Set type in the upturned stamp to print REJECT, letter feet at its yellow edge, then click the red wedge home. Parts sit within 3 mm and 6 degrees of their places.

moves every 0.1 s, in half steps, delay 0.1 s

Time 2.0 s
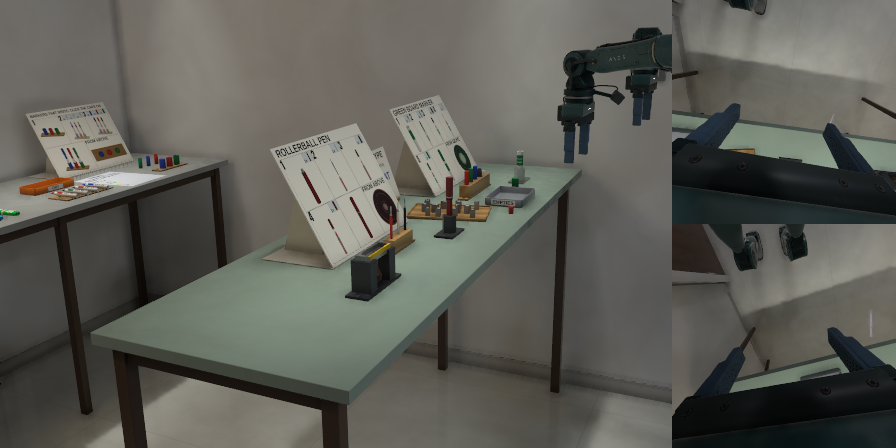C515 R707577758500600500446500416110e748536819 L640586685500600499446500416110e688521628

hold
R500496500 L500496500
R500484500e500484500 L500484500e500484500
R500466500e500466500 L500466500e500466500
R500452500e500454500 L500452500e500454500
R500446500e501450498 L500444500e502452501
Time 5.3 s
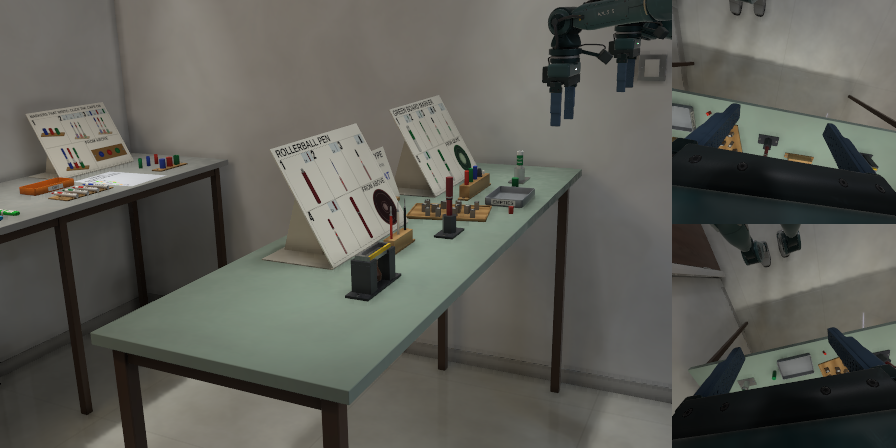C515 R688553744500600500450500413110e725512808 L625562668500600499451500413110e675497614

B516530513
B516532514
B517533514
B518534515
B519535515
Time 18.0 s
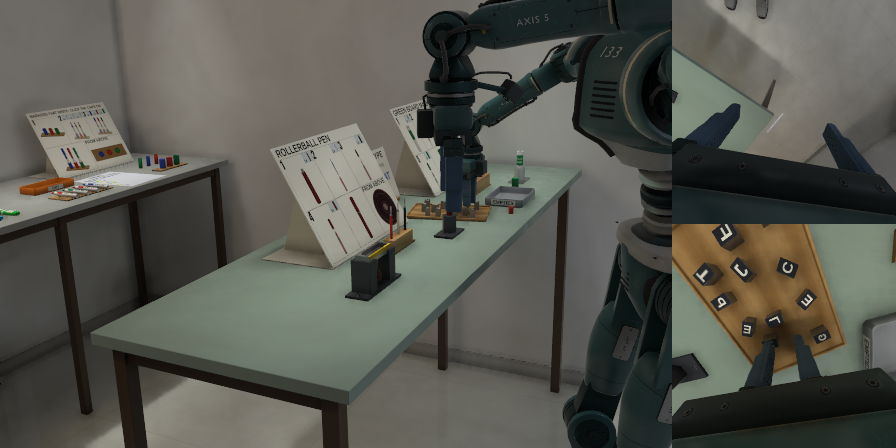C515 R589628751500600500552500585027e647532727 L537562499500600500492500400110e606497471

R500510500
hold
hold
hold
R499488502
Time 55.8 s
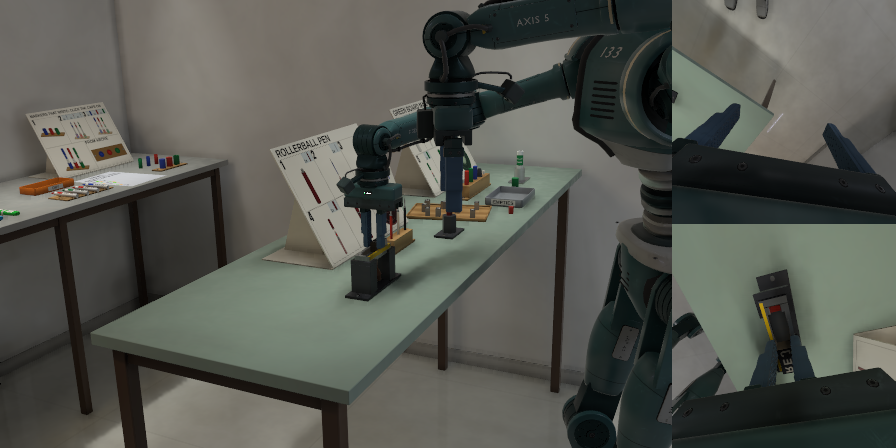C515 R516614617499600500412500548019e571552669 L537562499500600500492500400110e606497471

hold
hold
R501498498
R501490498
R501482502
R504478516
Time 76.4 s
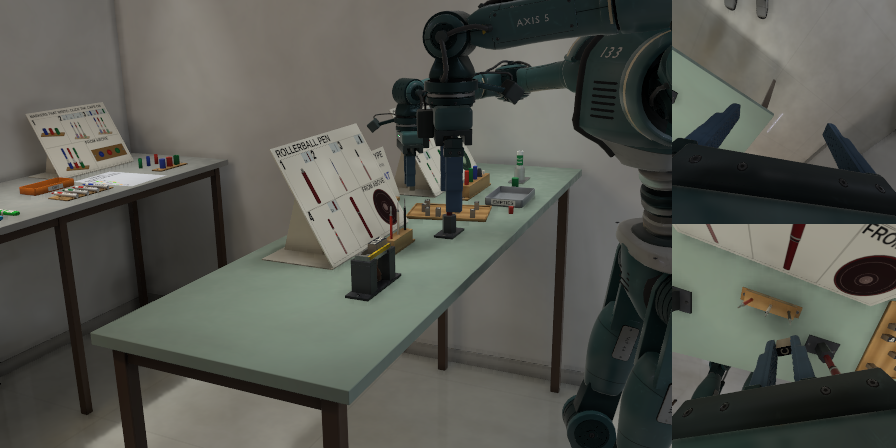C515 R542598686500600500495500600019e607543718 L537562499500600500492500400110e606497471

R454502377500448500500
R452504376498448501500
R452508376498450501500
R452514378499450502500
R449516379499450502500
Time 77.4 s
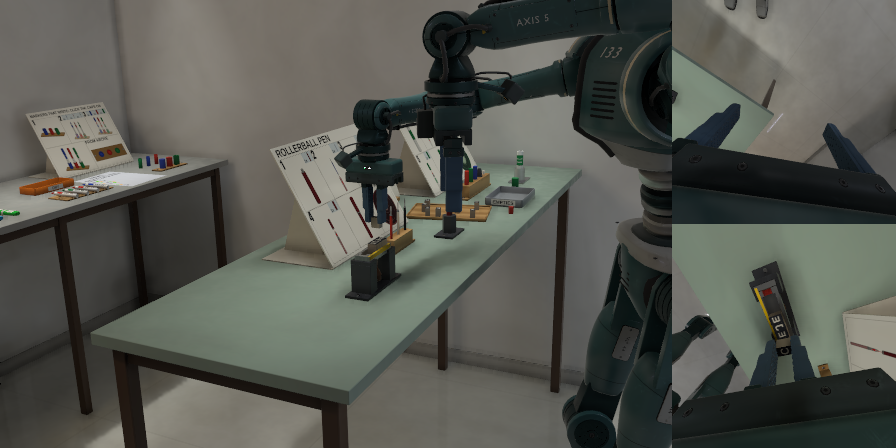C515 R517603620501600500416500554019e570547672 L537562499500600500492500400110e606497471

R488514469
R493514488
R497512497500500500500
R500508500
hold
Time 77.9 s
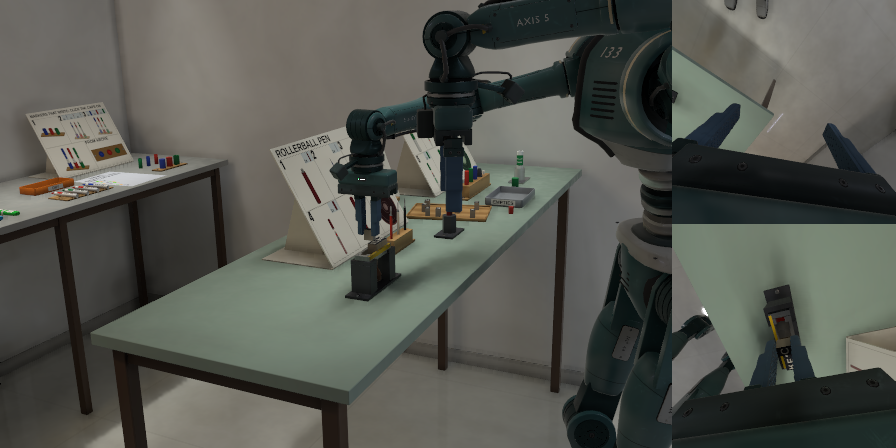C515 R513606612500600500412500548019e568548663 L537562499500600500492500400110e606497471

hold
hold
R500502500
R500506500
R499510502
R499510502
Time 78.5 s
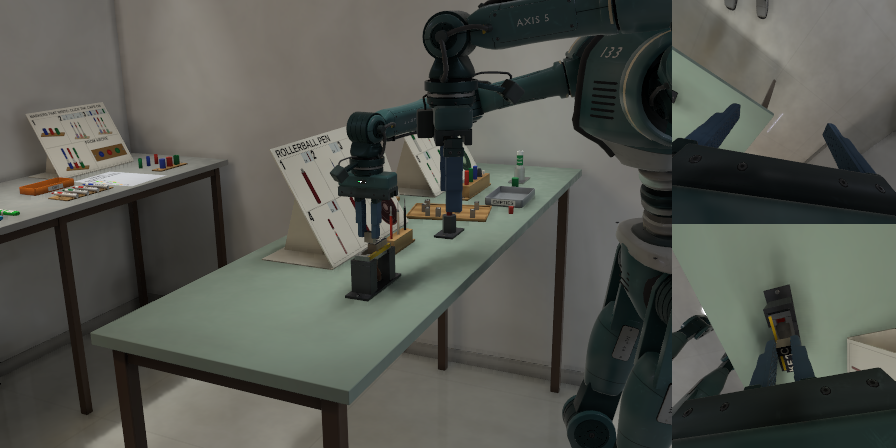C515 R513607612500600500412500548019e568548663 L537562499500600500492500400110e606497471

R500510500
R500510500
R500512500
R498510499
R498510499
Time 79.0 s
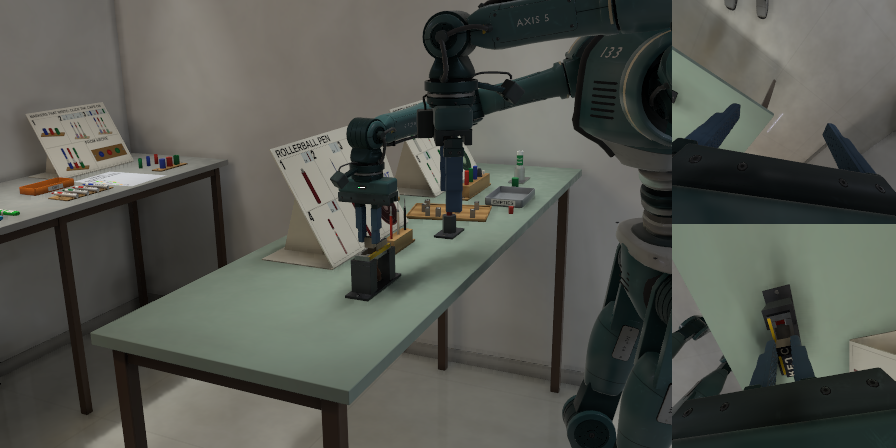C515 R513610612500600500412500548019e569549663 L537562499500600500492500400110e606497471

R500510500
R500510500
R500510500
R500510500
R500512500
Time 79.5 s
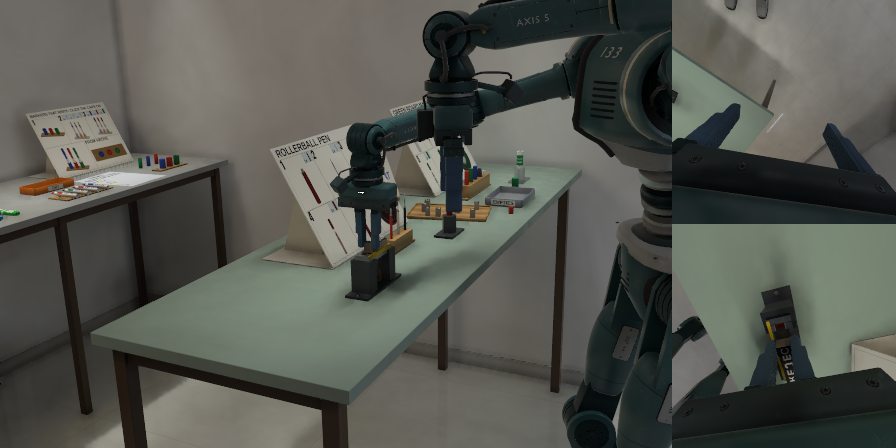C515 R513613612500600500412500548019e569551662 L537562499500600500492500400110e606497471

R501508502
hold
R501500502
R501500502
hold
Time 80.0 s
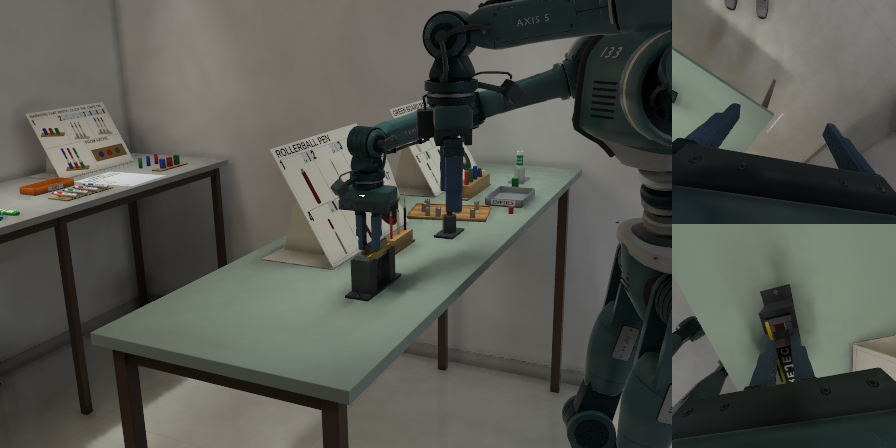C515 R513614613500600500412500548019e569551662 L537562499500600500492500400110e606497471

hold
R500500500498500499510
R500500500500500500508
R500500500500500500500
hold
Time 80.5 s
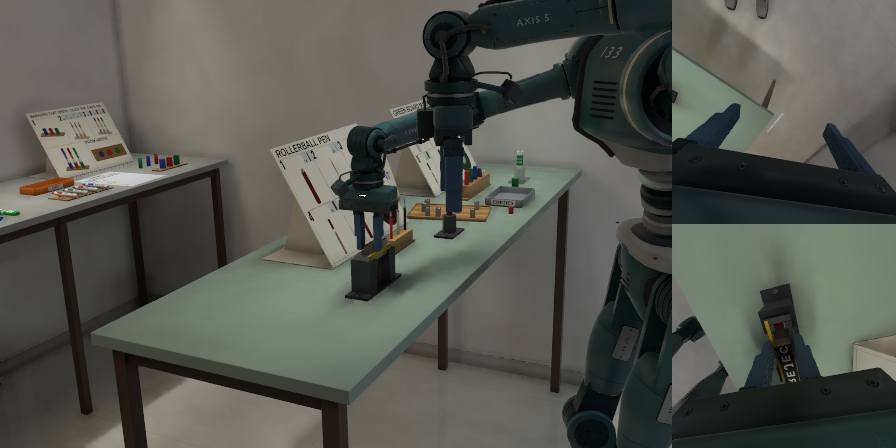C515 R513614613500600500412500548027e569551663 L537562499500600500492500400110e606497471

R500498500
R500492500
R501482502
R502478513
R506478531500504500500
R510478553500510500500
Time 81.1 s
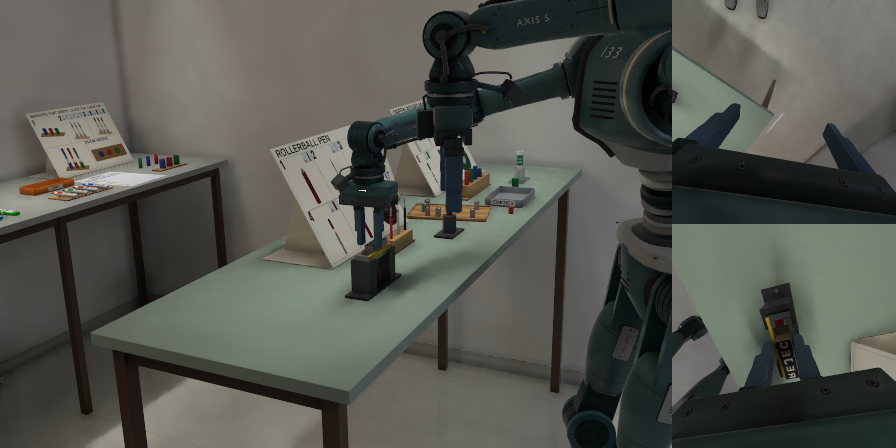C515 R514611614500600500412500548027e569550665 L537562499500600500492500400110e606497471

R514474573500516500500
R519470593500522500500
R524468607500526500500
R527470616501528498500
R530472619501530498500
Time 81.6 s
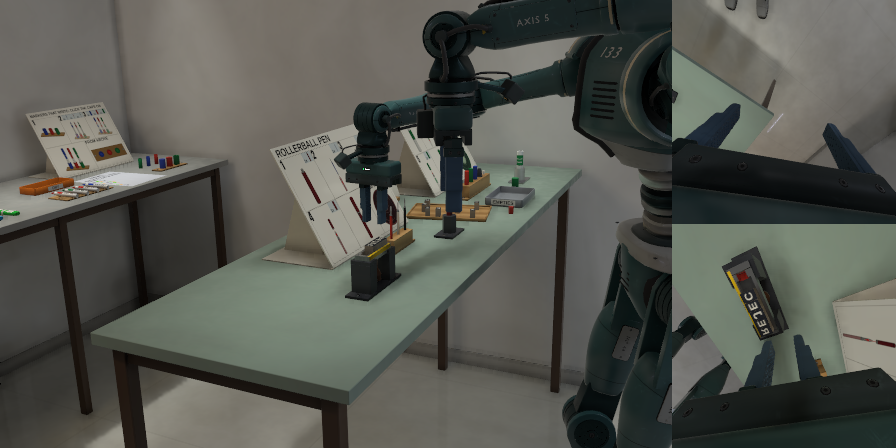C515 R518604634499600500421500561027e575547684 L537562499500600500492500400110e606497471

R532478620501530498500
R537482619500530500500
R539488617500530500500
R541492618501530498500
R543496618501530498500
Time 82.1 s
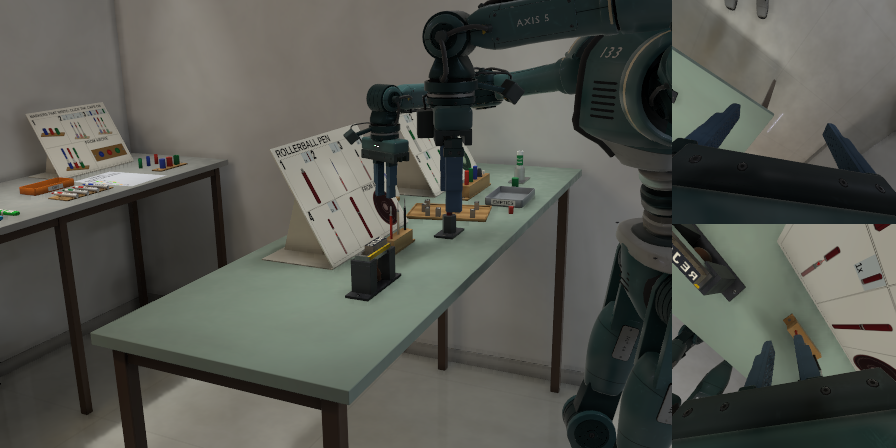C515 R526598665499600500441500580027e590544706 L537562499500600500492500400110e606497471

R545500617500530500500
R548506616500530500500
R548510616500530500500
R548518616501528498500
R547524613501528498500
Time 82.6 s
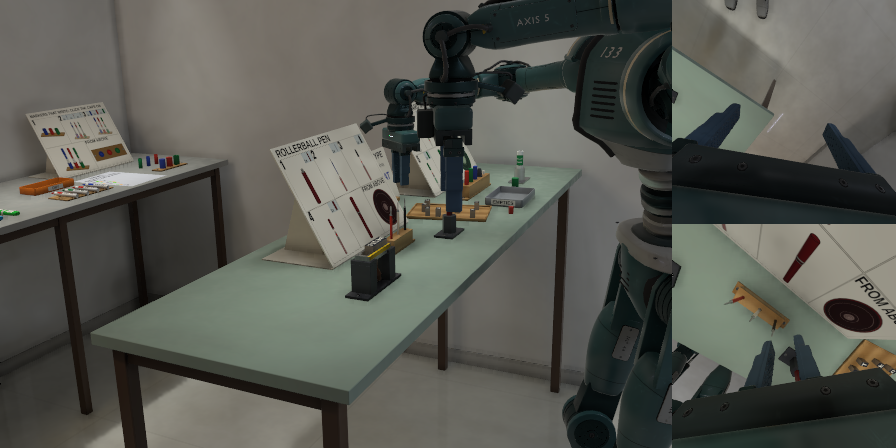C515 R538599696500600499465500594027e610542720 L537562499500600500492500400110e606497471

R547532611500530500500
R546540609500530500500
R546548607500530500500
R546554603500530500500
R543556596500528500500
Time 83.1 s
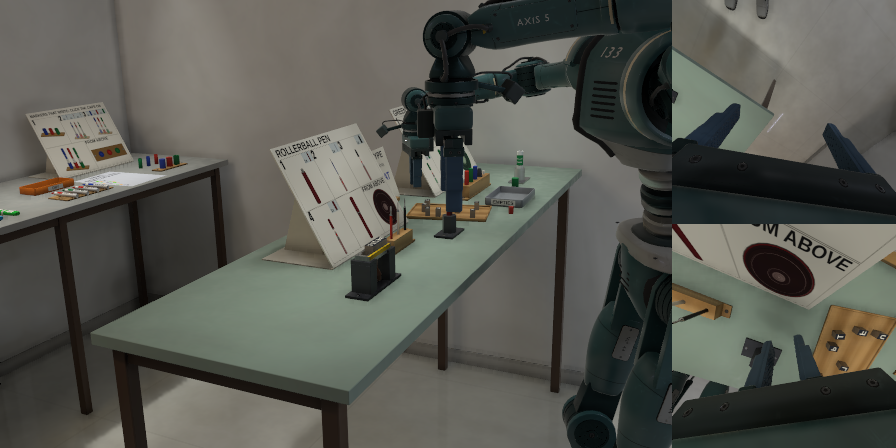C515 R550608726500600499491501600027e624540725 L537562499500600500492500400110e606497471

R541556589502526501500
R535548574502522501500
R527538560500516500500
R518530540500508500500
R510524524
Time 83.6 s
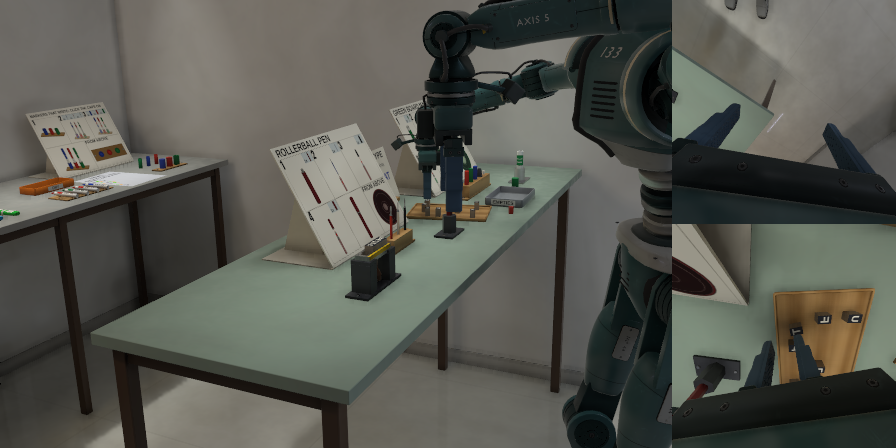C515 R560621748500600499513501599027e628542725 L537562499500600500492500400110e606497471

R504516509
R501510502
R500506500
hold
hold
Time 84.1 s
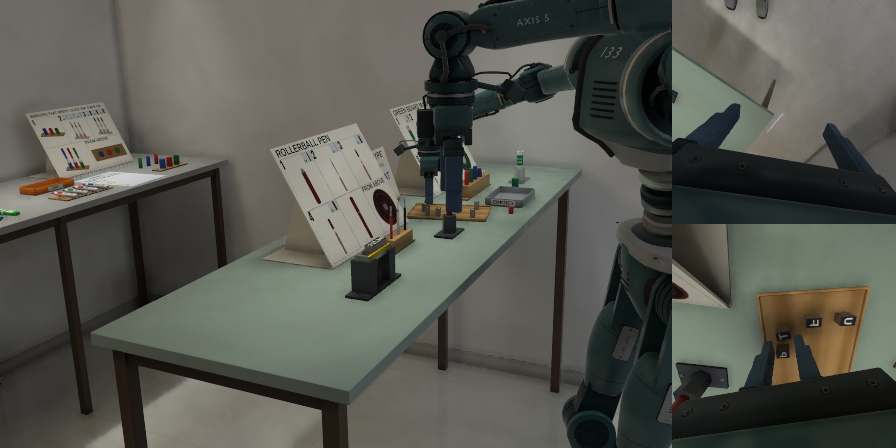C515 R562625751500600500514500599027e627544725 L537562499500600500492500400110e606497471

hold
R500508500
R500516500
R501522498
R500522500
R500520500
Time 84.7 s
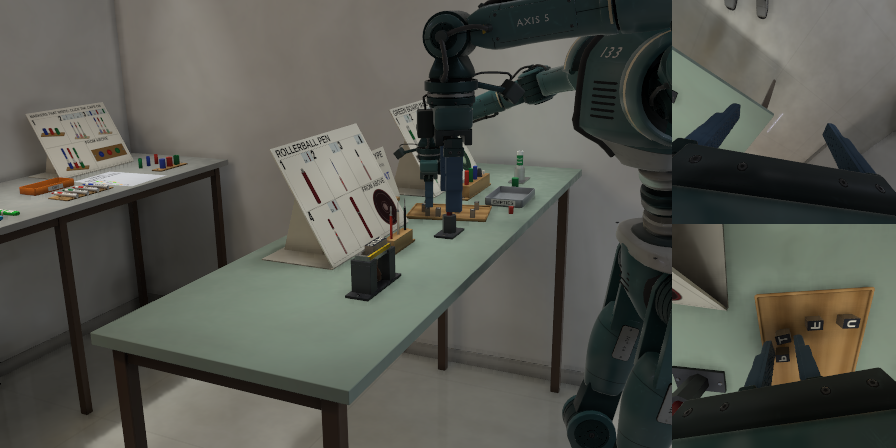C515 R562627751500600500514500599027e626545724 L537562499500600500492500400110e606497471

R500514500
hold
hold
hold
R500500500500500500473
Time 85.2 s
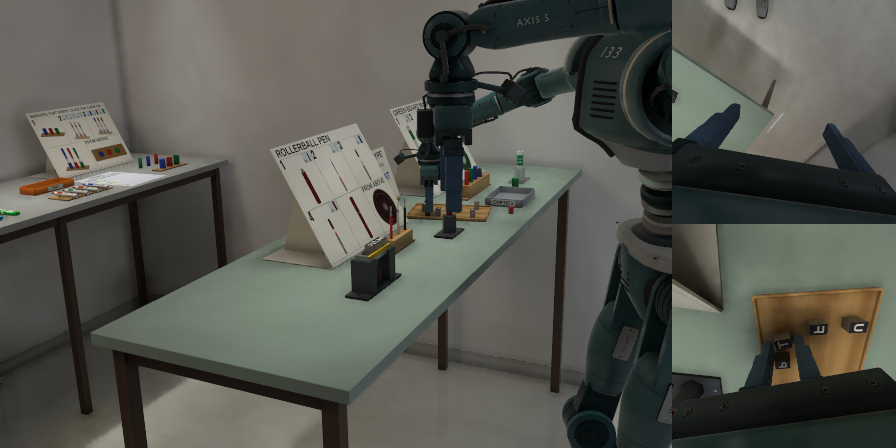C515 R562631751500600500514500599027e625546724 L537562499500600500492500400110e606497471

hold
hold
hold
R500496500
R500486500
R500474500
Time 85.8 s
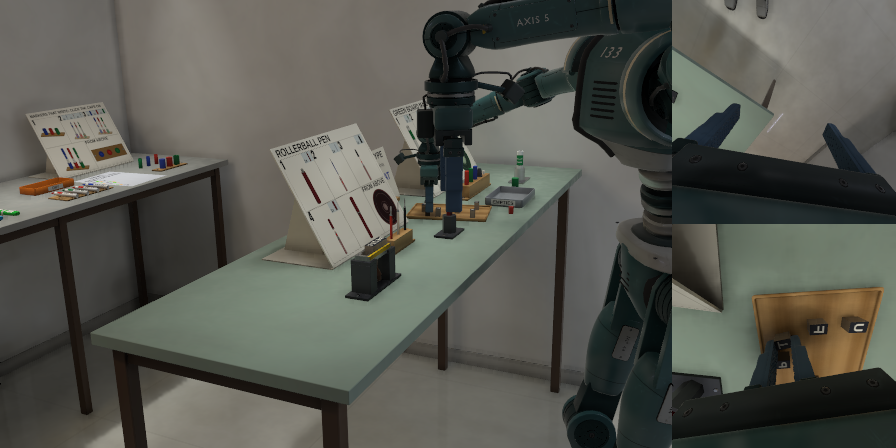C515 R562631751500600500514500599019e625546724 L537562499500600500492500400110e606497471

R500466500
R500466500
R500474500
R500484500
R499492502
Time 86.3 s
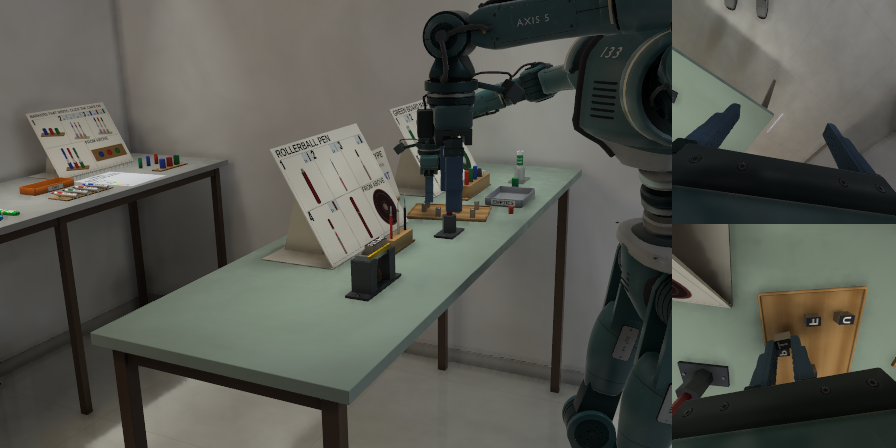C515 R562624751500600500514500599019e628543725 L537562499500600500492500400110e606497471

hold
R500500500
hold
R499498496
R497494489
R493484473500506500500
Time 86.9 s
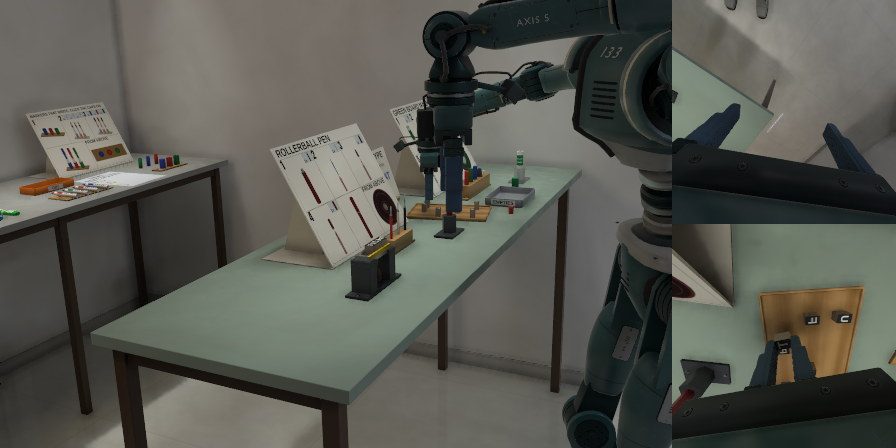C515 R562622750500600500514500599019e628543725 L537562499500600500492500400110e606497471

R490474455500514500500e507482504
R485462435501524498500
R480454417501534498500
R474450401500542500500
R469446391500546500500
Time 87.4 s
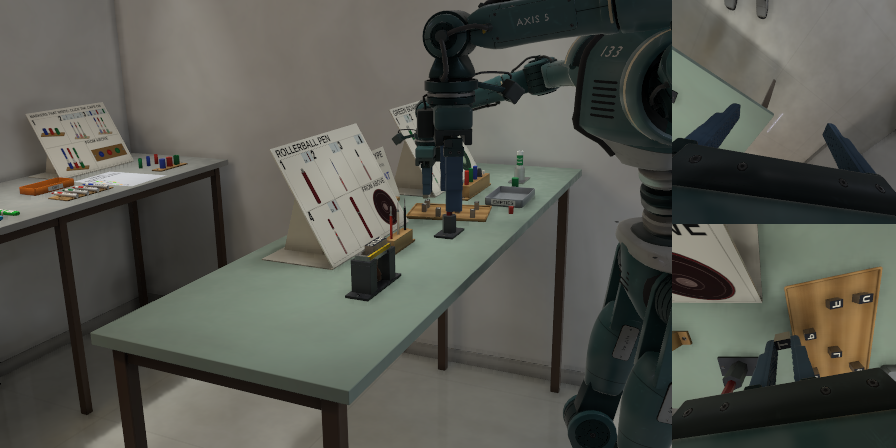C515 R558615737500600500530500595019e630539726 L537562499500600500492500400110e606497471

R467448384498548499500
R465454382498550499500
R465460382498550499500
R464466379500550500500
R462474377500550500500e430512476
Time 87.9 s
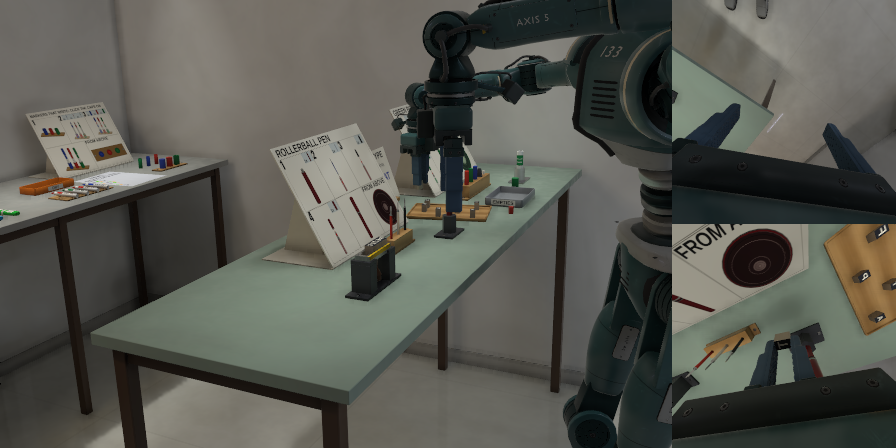C515 R550602707500600500567500574019e623540724 L537562499500600500492500400110e606497471

R459484376500550500500e423510470
R456494377498550499500e416516459
R456504377498550499500
R454510379498550499500
R454512379500550500500
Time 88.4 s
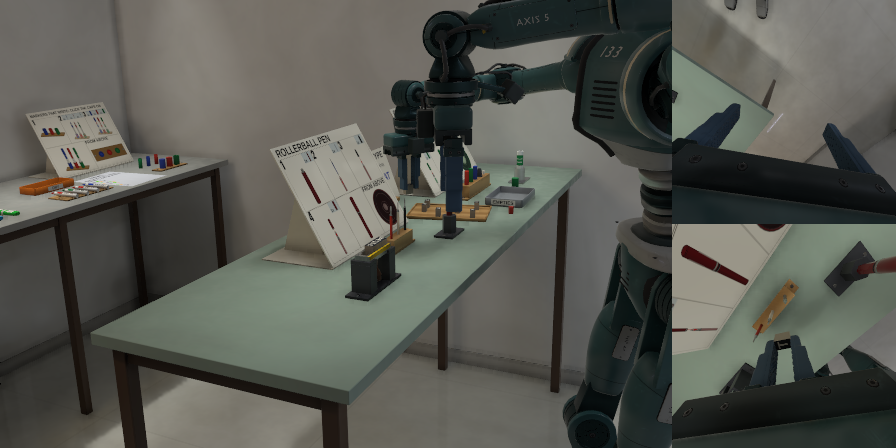C515 R539598674500600500593500538019e602544715 L537562499500600500492500400110e606497471

R452510378500550500500
R451510380500550500500
R449512381500550500500
R447512381499550502500
R446512383499548502500
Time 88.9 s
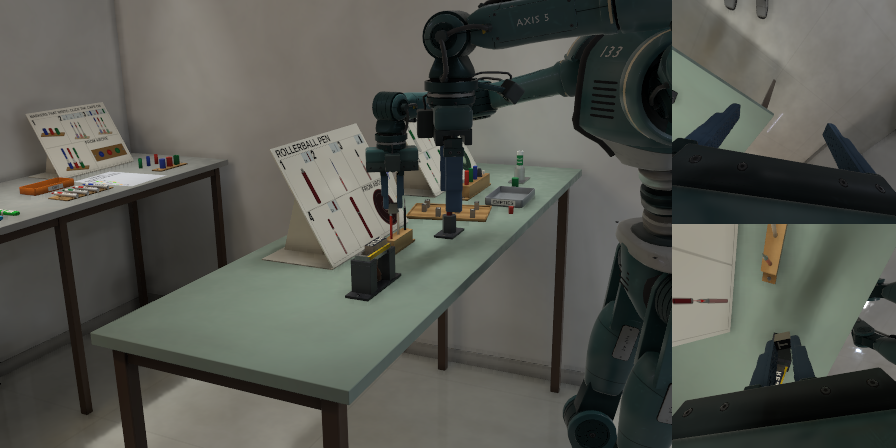C515 R528601645501600500600499498019e581550693 L537562499500600500492500400110e606497471

R449512388500546500500
R454512399500540500500
R462510416499532502500
R470508439499522502500
R482510462
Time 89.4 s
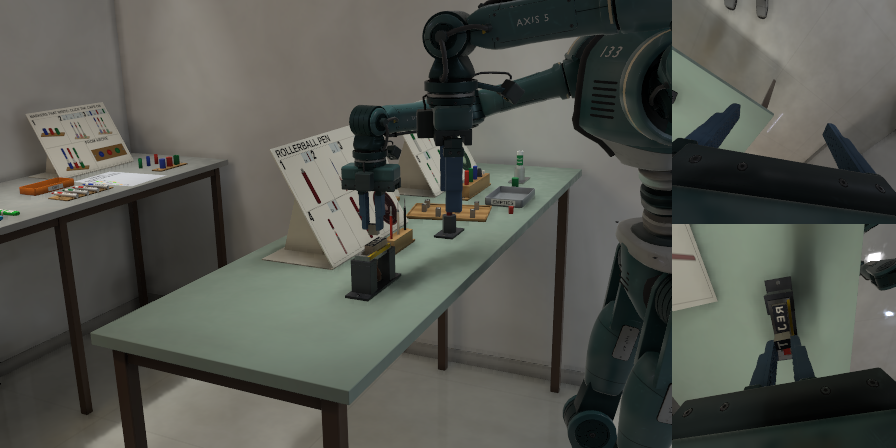C515 R516604616501600501591499459019e569551665 L537562499500600500492500400110e606497471

R489512480498504501500
R495512495
R498508499500500500500
R500504500
hold
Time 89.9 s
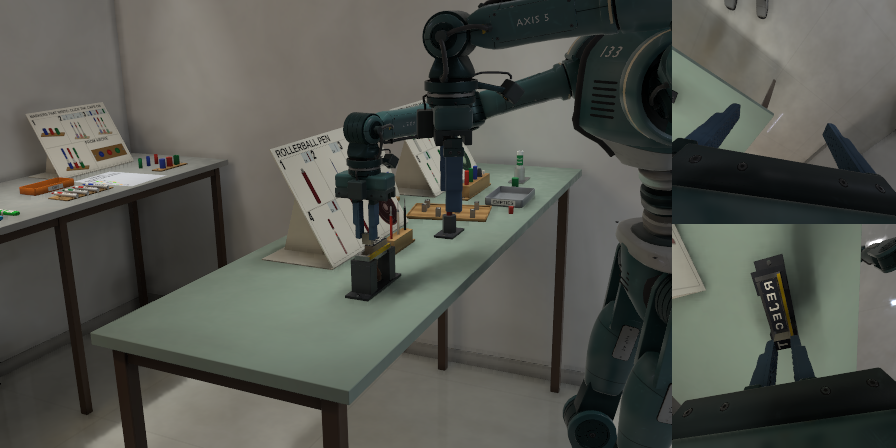C515 R512607609500600500588500452019e568551658 L537562499500600500492500400110e606497471

hold
hold
R499502502
R497506503
R497510503
R499512502
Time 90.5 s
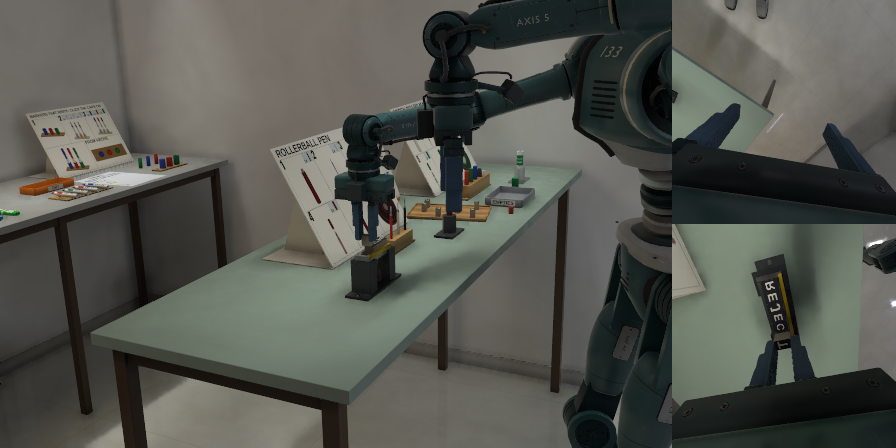C515 R512608609500600500588500452019e568551658 L537562499500600500492500400110e606497471

R500512500
R500512500
R500512500
R500512500
R500512500
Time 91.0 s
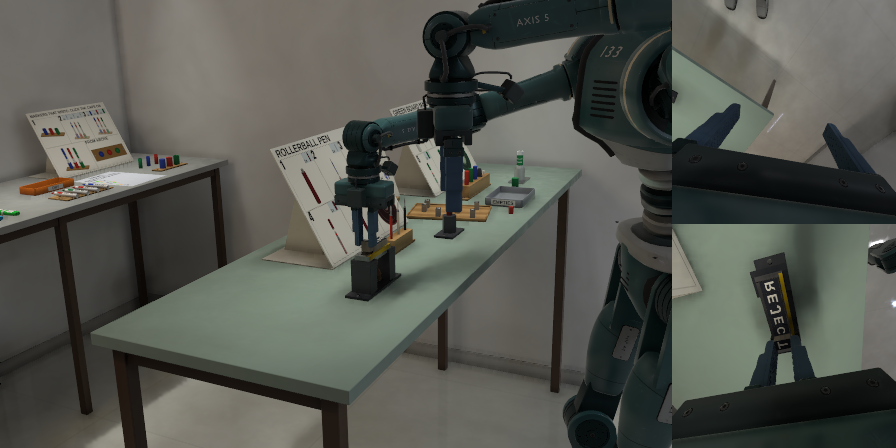C515 R511611609500600500588500452019e569553658 L537562499500600500492500400110e606497471

R500512500
R500510500
R500510500
R500508500
R501504502
